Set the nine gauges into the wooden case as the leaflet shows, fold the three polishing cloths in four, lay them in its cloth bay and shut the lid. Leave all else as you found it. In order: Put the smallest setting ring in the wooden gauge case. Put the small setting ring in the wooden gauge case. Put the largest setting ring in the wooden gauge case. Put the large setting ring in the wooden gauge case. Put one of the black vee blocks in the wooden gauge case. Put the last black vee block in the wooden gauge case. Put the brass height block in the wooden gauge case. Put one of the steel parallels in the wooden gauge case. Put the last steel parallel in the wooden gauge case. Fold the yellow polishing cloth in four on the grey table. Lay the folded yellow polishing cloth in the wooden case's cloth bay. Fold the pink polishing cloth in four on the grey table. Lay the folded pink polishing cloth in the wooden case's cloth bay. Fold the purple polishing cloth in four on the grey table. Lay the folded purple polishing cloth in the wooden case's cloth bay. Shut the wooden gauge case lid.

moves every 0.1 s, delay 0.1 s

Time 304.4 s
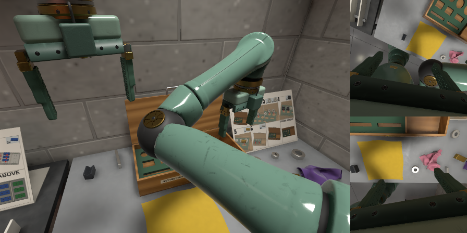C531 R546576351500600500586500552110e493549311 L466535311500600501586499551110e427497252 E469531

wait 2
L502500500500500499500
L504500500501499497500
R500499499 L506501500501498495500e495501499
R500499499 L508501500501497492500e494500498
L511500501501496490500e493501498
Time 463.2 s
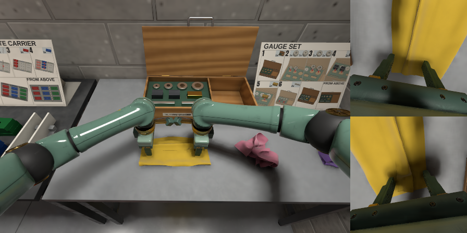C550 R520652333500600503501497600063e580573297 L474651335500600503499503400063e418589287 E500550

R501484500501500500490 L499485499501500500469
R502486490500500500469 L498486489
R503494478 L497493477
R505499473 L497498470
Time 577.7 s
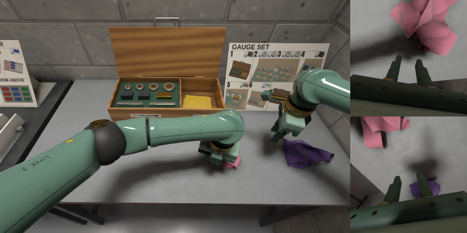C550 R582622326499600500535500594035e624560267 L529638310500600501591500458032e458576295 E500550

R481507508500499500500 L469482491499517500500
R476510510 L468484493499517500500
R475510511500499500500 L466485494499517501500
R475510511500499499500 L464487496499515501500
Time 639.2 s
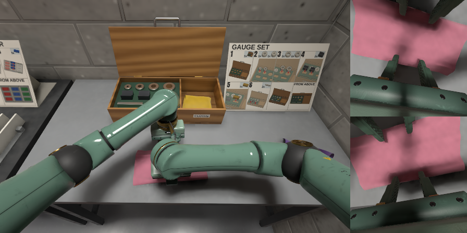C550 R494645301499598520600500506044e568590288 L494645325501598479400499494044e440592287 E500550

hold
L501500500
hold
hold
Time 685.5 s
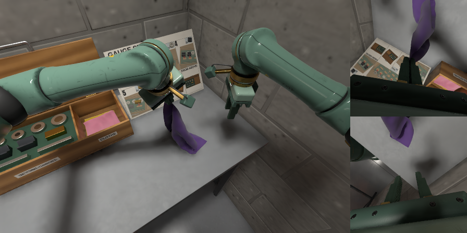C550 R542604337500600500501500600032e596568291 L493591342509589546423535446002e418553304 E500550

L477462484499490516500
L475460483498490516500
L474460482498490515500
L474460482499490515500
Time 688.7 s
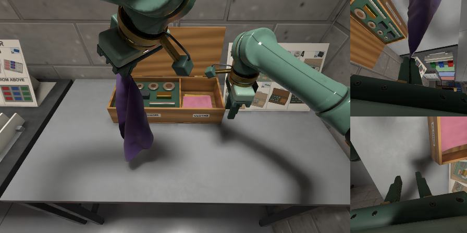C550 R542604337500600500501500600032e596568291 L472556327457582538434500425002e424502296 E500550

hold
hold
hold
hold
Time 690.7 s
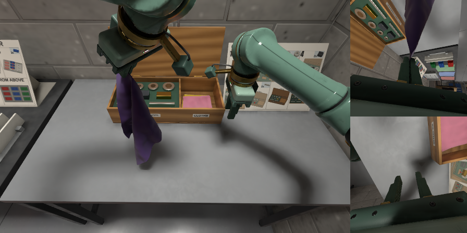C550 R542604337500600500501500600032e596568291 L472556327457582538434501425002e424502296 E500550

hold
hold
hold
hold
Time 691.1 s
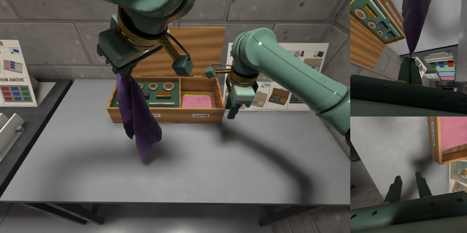C550 R542604337500600500501500600032e596568291 L472556327457582538434501425002e424502296 E500550

R495501497500500507508
R489501496500500514500
R487502494500500517500
R487501495500500517500
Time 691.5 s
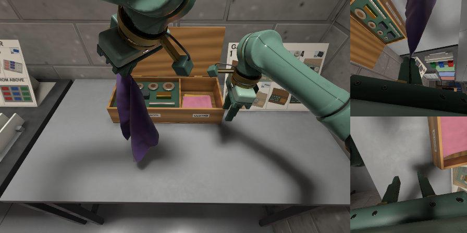C550 R539605335484599499501501600040e598573288 L472556327457582538434501425002e424502296 E500550

R487501495501500517500
R487501495501500517500
R487501494500500518500e500523483
R487501495500500518500e498523483
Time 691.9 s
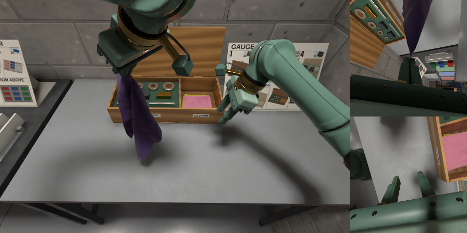C550 R533605333461592500500500600040e599582282 L472556327457582538434501425002e424502296 E500550

R487501495500500517500e497522483
R487500495500500517500
R488499494500500517500
R488500494500500517500
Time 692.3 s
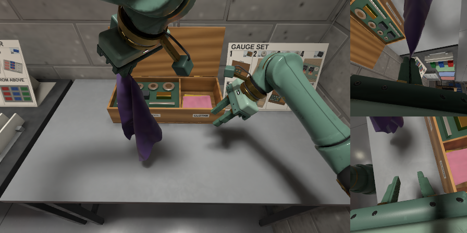C550 R527606331437577500500501600040e597590275 L472556327457582538434501425002e424502296 E500550

R488500494500500518500
R488499495501500518500
R488499495501500517500
R488499495500500517500e487519483
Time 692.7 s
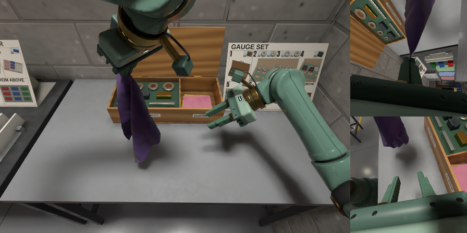C550 R523605329421562500500500600040e595598268 L472556327457582538434500425002e424502296 E500550

R489499495500501517500e485519483
R489498494500501518500
R489498494500500517500
R490498495500500516500
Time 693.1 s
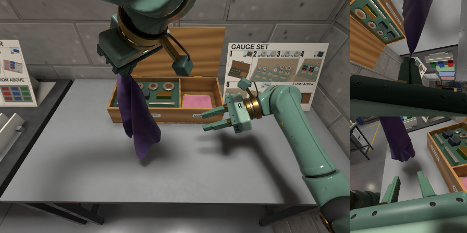C550 R519605327408540500500500600040e589605261 L472556327457582538434501425002e424502296 E500550

R494499497500500511500
hold
hold
hold
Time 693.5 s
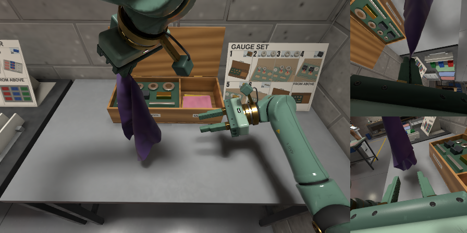C550 R517604326405531500501500600040e586607259 L472556327457582538434501425002e424502296 E500550

hold
R499500499
R498500499
hold
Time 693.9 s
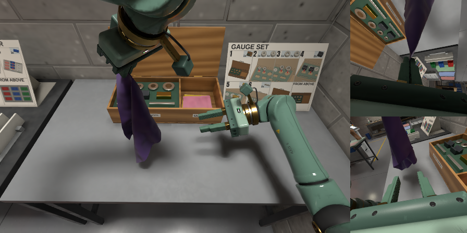C550 R517605326405531500500500600040e586607258 L472556327457582538434501425002e424502296 E500550

R499499499
hold
hold
hold
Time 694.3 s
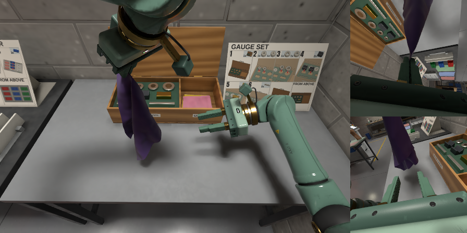C550 R516604326405531500500500600040e586607258 L472556327457582538434501425002e424502296 E500550

hold
hold
hold
hold
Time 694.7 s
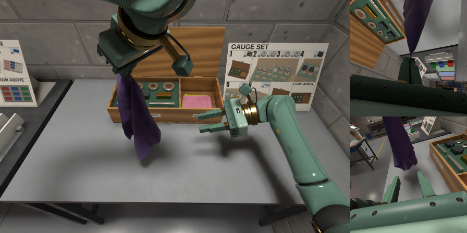C550 R516604326405531500500500600040e586607258 L472556327457582538434501425002e424502296 E500550

hold
hold
hold
hold
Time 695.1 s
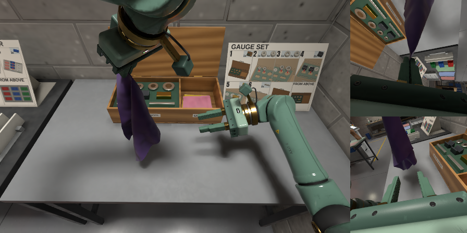C550 R517604326405531500500500600040e586607258 L472556327457582538434501425002e424502296 E500550

hold
hold
hold
hold
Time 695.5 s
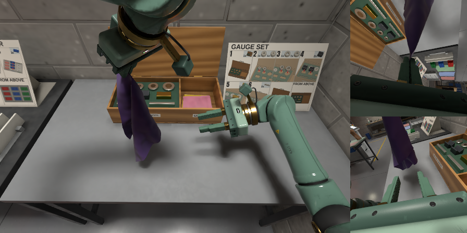C550 R517604326405531500500500600040e586607258 L472556327457582538434501425002e424502296 E500550

hold
hold
hold
hold
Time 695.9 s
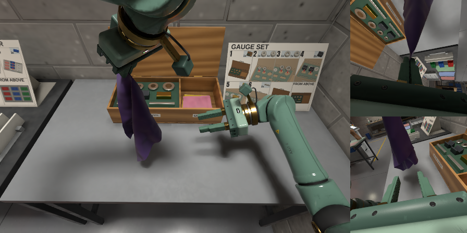C550 R516604326405531500500500600040e586607258 L472556327457582538434501425002e424502296 E500550

hold
hold
hold
hold
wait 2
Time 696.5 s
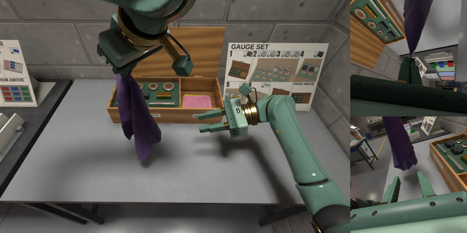C550 R516604326405531500500500600040e586607258 L472556327457582538434501425002e424502296 E500550

hold
hold
hold
hold
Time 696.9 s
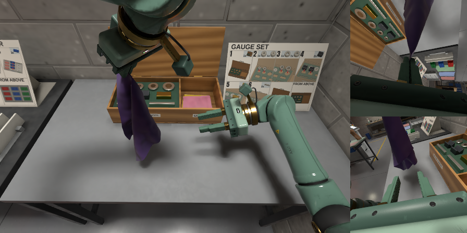C550 R516604326405531500500500600040e586607258 L472556327457582538434501425002e424502296 E500550

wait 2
L500500499500501500500
L500499500500506500500
L500499500500512500500
L499499500500516500500
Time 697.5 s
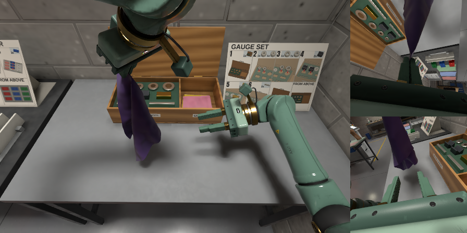C550 R516604326405531500500500600040e586607258 L472556327459582541430500429002e421504297 E500550

L499500500500517500500
L500500500500516500500
L500500500499516500500
L500500500499516500500
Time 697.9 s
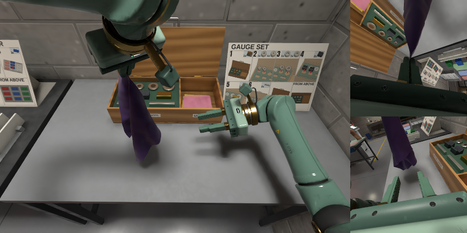C550 R517604326405531500500500600040e586607258 L472556327470582549415500448002e415511298 E500550

L500500500500516500500e484523503
L500499500500517500500
L501499500500517501500
L501500499500516501500
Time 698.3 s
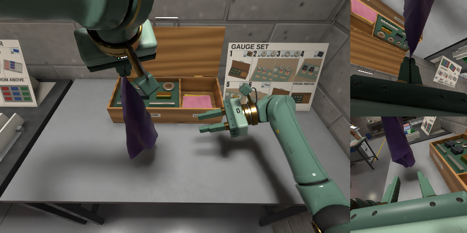C550 R517604326405531500500500600040e586607258 L472556327482582554405500469002e409520299 E500550

L501500499500516500500
L500500499500516500500
L500500499500517500500
L501500499500517500500
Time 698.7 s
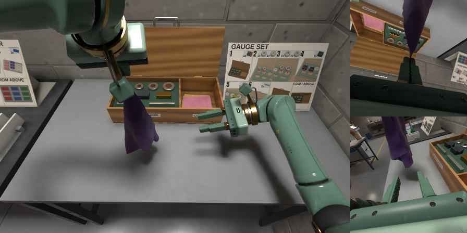C550 R517604326405531500500500600040e586607258 L472556327495582557400499492002e403529298 E500550

L501499498499516500500e491529499
L501499498499516500500
L501500498500516500500
L500500499500516500500
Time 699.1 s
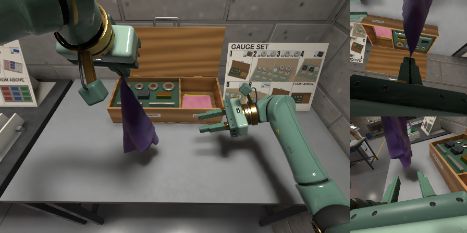C550 R517604326405531500500500600040e586607258 L472556326508583556401499516002e400540298 E500550

L500500498500516500500
L501500498500517500500
L501499498500517500500
L501499498500517500500
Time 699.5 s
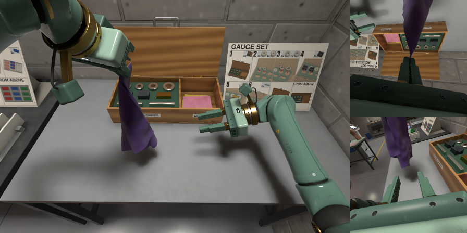C550 R517604326405531500500500600040e586607258 L472556326521583552408499539002e398549296 E500550

L500500497500516500500
L500500497499516500500
L500500497499516501500
L500499497500517501500
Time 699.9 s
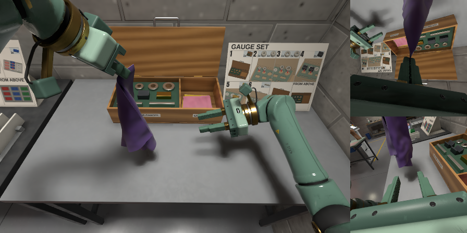C550 R517604326405531500500500600040e586607258 L472556325533583545420499560002e397556294 E500550

L500499497500517500500
L500499497500516500500e504515498
L500500497499516500500
L500500497499517500500
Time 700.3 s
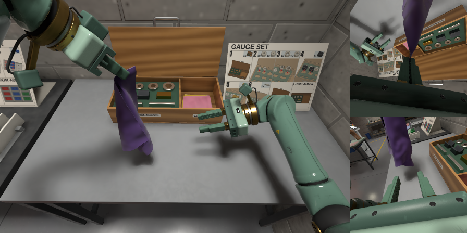C550 R517604326405531500500500600040e586607259 L472556324542583536436499577002e399562293 E500550

L500500497500516500500
L500500497500510500500
hold
hold
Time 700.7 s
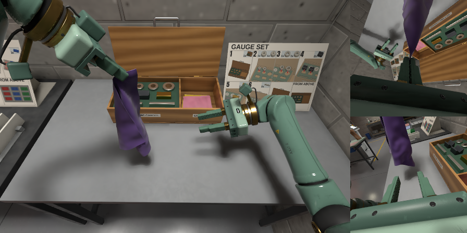C550 R517604326405531500500500600040e586607258 L472556323548584527451500587002e399564293 E500550

L500499500
hold
hold
hold
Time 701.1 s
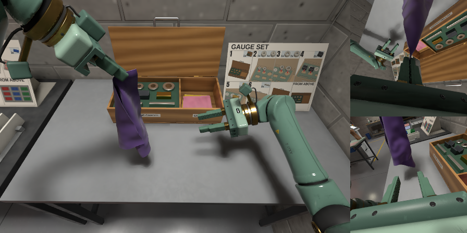C550 R517604326405531500500500600040e586607258 L472556323548584527451500587002e399563293 E500550

hold
hold
hold
hold
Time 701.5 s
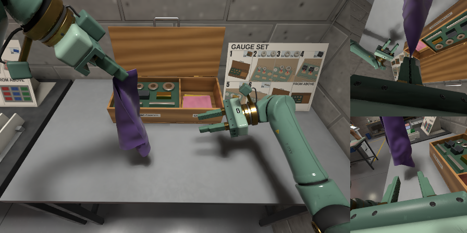C550 R516604326405531500500500600040e586607258 L472556323548584527451500587002e399563293 E500550

hold
hold
hold
hold
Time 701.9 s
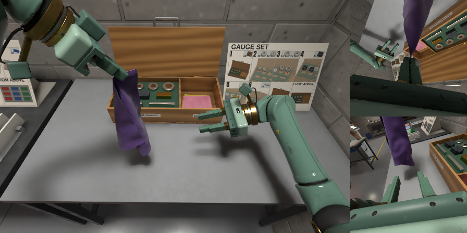C550 R517604326405531500500500600040e586607258 L472556323548584527451500587002e399563293 E500550

hold
hold
hold
hold
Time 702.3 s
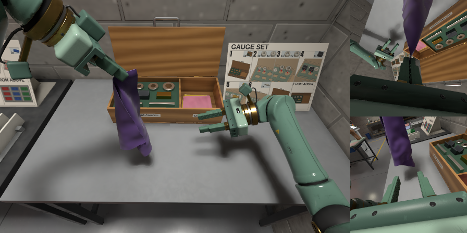C550 R517604326405531500500500600040e586607258 L472556323548584527451500587002e399563293 E500550

hold
hold
hold
hold
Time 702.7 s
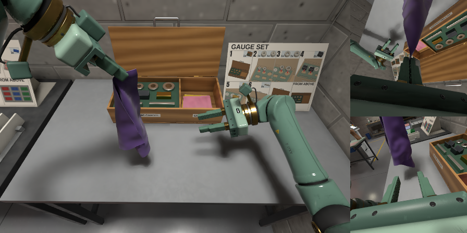C550 R517604326405531500500500600040e586607258 L472556323548584527451500587002e399563293 E500550

hold
hold
hold
hold
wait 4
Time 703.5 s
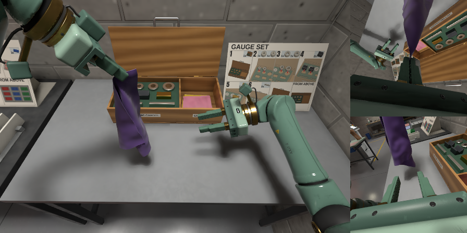C550 R517604326405531500500500600040e586607258 L472556323548584527451500587002e399563293 E500550

hold
hold
hold
hold
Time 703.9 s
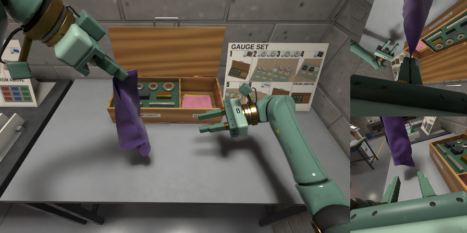C550 R517604326405531500500500600040e586607258 L472556323548584527451500587002e399563293 E500550

hold
hold
hold
R489502490500498501510
R479504481500495502500
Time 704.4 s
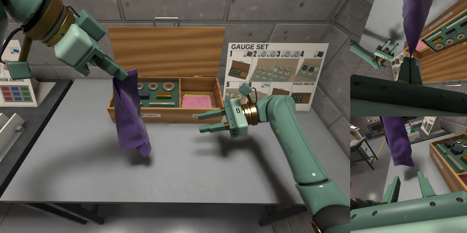C550 R515605325405531499499500600050e585607258 L472556323548584527451500587002e399563293 E500550

R473505476500494503500
R473504476500494503500
R474505477499495503500e483509490
R474505477499494503500
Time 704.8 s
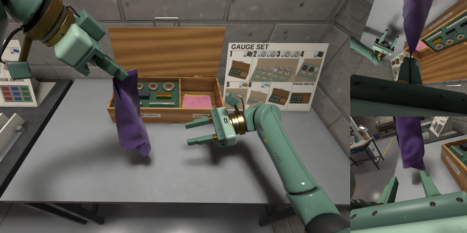C550 R504607315404527491491500600050e580611254 L472556323548584527451500587002e399563293 E500550

R474505476499494503500
R473504476500494503500
R474504476500494503500
R475504478500495503500
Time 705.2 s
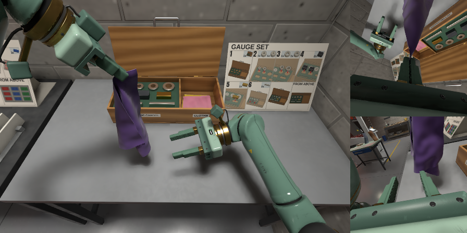C550 R493609306404522483483500598050e574614250 L472556323548584527451500587002e399563293 E500550

R476505484500497502500
R476505490e481504495
R477505494e480504496
R477505495e481503497
